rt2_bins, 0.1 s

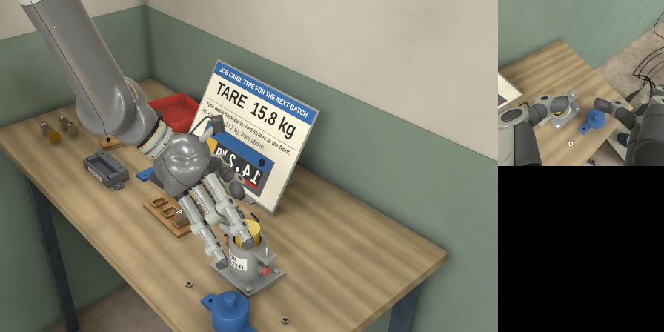R 497 -428 220, 52 -49 -70, -69 -72 0, 40, tips 0 -32 157, 30 124 157, 0 31 160, -30 121 160. Base. Camera -11 -1001 818, 56 61 -56, 74 -68 0

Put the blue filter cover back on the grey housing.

0 115 123 125 128 128 128 193 128 130 128 128 128 128 128 128 128 128 128 128 128 128 128
